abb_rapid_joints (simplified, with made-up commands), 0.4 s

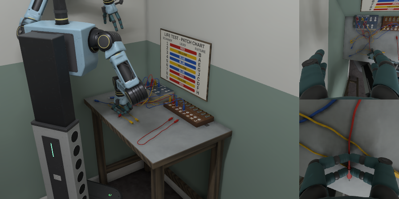R joints -13 35 -36 119 16 -84 139, 277 -177 2, 7 -1 -100, -7 -100 0, 0, tips 19 -5 109, 19 7 109, -19 9 110, -19 -10 110. L joints 155 -7 -126 80 -32 71 -64, 445 -61 500, 29 2 -96, -51 -84 -17, 112, tips 19 66 131, 19 -66 131, -19 -66 131, -19 66 131. Torso joints 794. Base. Camera -1132 -926 853, 84 34 -43, 37 -93 -2
T_ROB_R: MoveAbsJ [-13.0,35.1,-36.3,118.6,15.6,-83.6,138.6], v10, fine, tool0;
T_ROB_R: g_MoveTo 0.0;
T_ROB_R: Set_thumb [18.6,-5.0,108.8];
T_ROB_R: Set_index [18.6,6.9,108.7];
T_ROB_R: Set_middle [-18.6,9.4,109.7];
T_ROB_R: Set_ring [-18.6,-9.5,109.7];
T_ROB_L: MoveAbsJ [154.7,-6.7,-126.3,80.1,-31.7,71.4,-63.6], v10, fine, tool0;
T_ROB_L: g_MoveTo 111.7;
T_ROB_L: Set_thumb [18.5,66.1,131.1];
T_ROB_L: Set_index [18.6,-66.1,131.0];
T_ROB_L: Set_middle [-18.6,-66.1,131.0];
T_ROB_L: Set_ring [-18.6,66.1,131.0];
Set_torso [794.5];
Set_base [0.0,0.0,0.0];

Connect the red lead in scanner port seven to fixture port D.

T_ROB_R: MoveAbsJ [-13.2,36.1,-35.0,123.2,16.7,-87.5,139.1], v50, fine, tool0;
T_ROB_R: Set_thumb [18.6,-1.5,105.8];
T_ROB_R: Set_index [18.6,0.9,104.2];
T_ROB_R: Set_middle [-18.6,1.5,104.5];
T_ROB_R: Set_ring [-18.6,-1.0,104.1];
